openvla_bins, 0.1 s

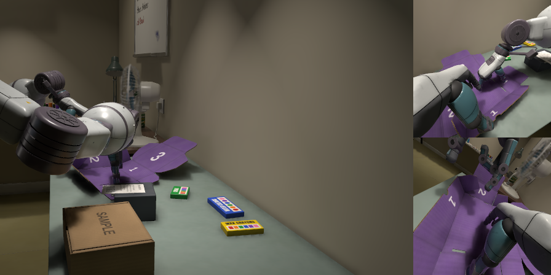R -329 138 1390, -3 98 20, -28 -20 94, 81, tips 24 -13 151, 22 122 154, 8 55 93. L -460 14 1398, 1 99 -16, -96 -3 -28, 60, tips 21 -3 153, 21 -113 155, 8 -54 93. Base. Camera 416, 4 -98 -18

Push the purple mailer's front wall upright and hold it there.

128 128 128 128 128 128 142 128 128 128 128 128 128 128 128 128 126 145 132 125 128 132 128 128 128 128 128 128 128 128 128 128 128 128 128
